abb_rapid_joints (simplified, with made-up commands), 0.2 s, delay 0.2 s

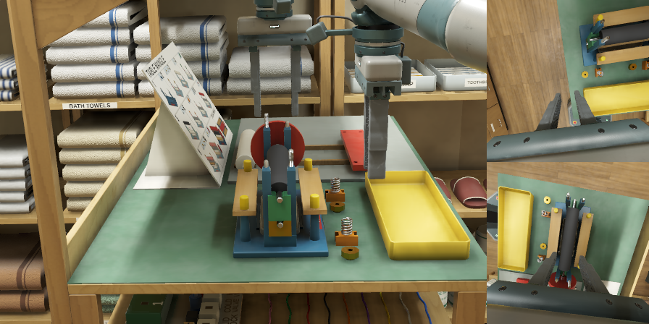R joints 97 9 -84 66 93 -99 -37, 709 -14 216, 0 0 -100, 100 7 0, 56. L joints 94 46 -83 113 97 -98 71, 553 233 188, 0 0 -100, 6 -100 0, 34. Torso joints 653. Base. Camera 639 1187 504, 11 -95 -31, -99 -10 -4
T_ROB_R: MoveAbsJ [96.9,9.3,-84.2,65.5,93.3,-98.7,-36.9], v10, fine, tool0;
T_ROB_R: g_MoveTo 55.6;
T_ROB_L: MoveAbsJ [94.4,46.2,-82.7,112.8,96.6,-98.3,70.7], v10, fine, tool0;
T_ROB_L: g_MoveTo 33.7;
Set_torso [652.8];
Set_base [0.0,0.0,0.0];

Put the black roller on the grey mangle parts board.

T_ROB_R: MoveAbsJ [95.3,9.7,-84.6,66.6,92.3,-97.4,-36.5], v60, fine, tool0;
T_ROB_L: MoveAbsJ [94.4,46.2,-82.6,112.8,96.6,-98.3,70.7], v10, fine, tool0;
Set_base [0.0,0.1,0.0];
